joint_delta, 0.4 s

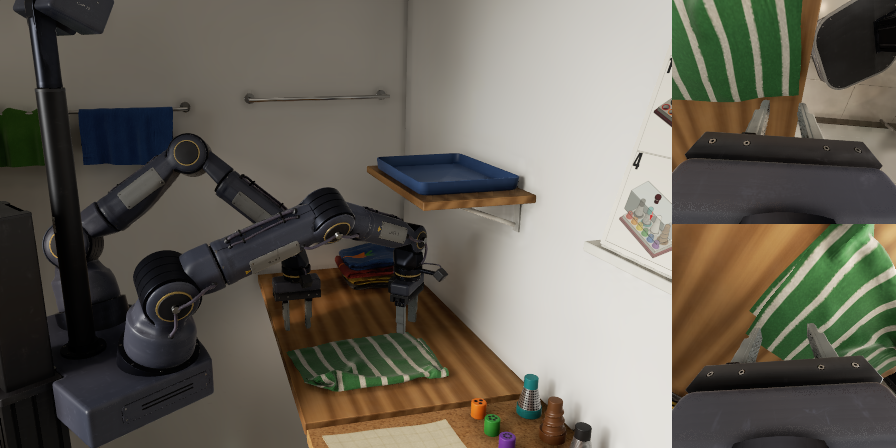R joints 18 64 17 49 -37 69 76, 641 -330 67, 0 0 -100, -96 -28 0, 65. L joints -40 67 2 76 -22 53 -65, 437 -150 77, 0 1 -100, -84 54 0, 40. Torso joints 586. Base. Camera -507 -1202 729, 69 67 -27, 69 -72 -1

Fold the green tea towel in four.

R473523493467507514666489 L501509496504498482508497 T501 B500500500
